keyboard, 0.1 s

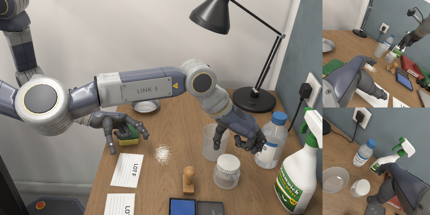R 189 508 514, 0 100 0, 100 0 -6, 77, tips 15 1 124, 24 93 126, 6 92 126, -10 40 66, -22 40 59. L -93 573 595, 54 42 -73, -80 0 -60, 96, tips 15 9 124, 24 -102 125, 7 -102 125, -10 -41 66, -21 -40 59. Camera 654, 0 60 80, 100 0 0

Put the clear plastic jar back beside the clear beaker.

R> d1 r6 s1
